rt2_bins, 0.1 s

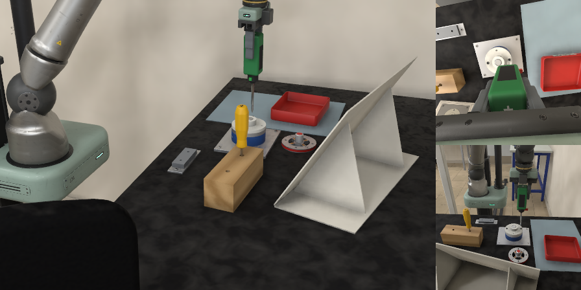R 505 317 970, -1 0 -100, 7 100 0, 42. Camera 929 -1154 1441, -30 85 -44, 94 33 0

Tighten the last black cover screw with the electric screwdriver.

0 128 129 127 128 128 128 181
